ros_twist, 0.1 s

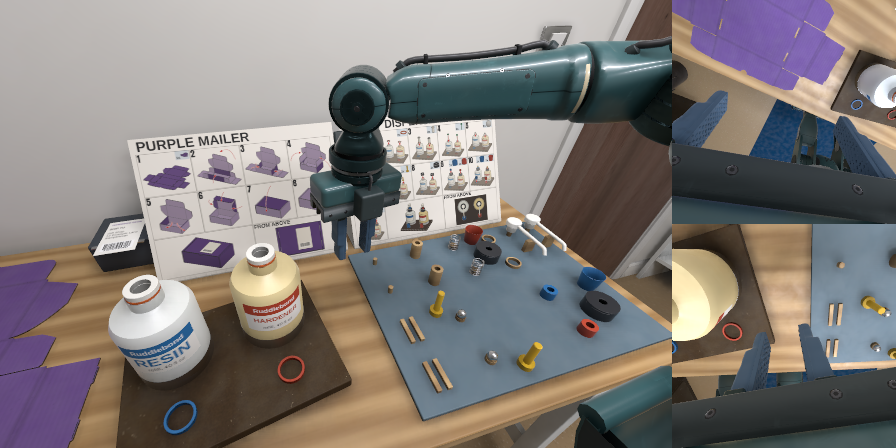R 429 -162 194, 0 1 -100, 10 -99 -1, 31. L 412 442 423, 0 0 -100, 16 -99 0, 110. Base. Head -19 36. Camera 112 -28 489, 76 -26 -59, -32 -95 0

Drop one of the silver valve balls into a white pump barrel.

right_twist: {linear: {x: -0.061, y: -0.196, z: -0.091}, angular: {x: 0.00, y: 0.00, z: 0.00}}
right_gripper: {position: 0.031}
left_twist: {linear: {x: 0.000, y: 0.000, z: 0.000}, angular: {x: 0.00, y: 0.00, z: 0.00}}
left_gripper: {position: 0.110}
cmd_vel: {linear: {x: 0.000, y: 0.000}, angular: {z: 0.00}}
head: {pan: 0.00, tilt: 0.00}
